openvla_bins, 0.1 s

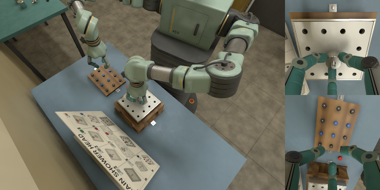R -212 -161 827, 1 48 88, 91 -36 18, 35, tips 0 -26 147, 22 13 147, -22 12 147. L -21 19 776, 1 48 87, 29 -84 46, 24, tips 0 21 146, 15 -10 146, -18 -11 147. Base. Camera 818, -1 -48 -88

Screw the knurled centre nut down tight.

128 128 128 128 128 128 63 128 128 128 128 128 128 128 128 128 128 128 128 130 150 168 17 128 128 128 128 128 128 128 128 128 128 128 128
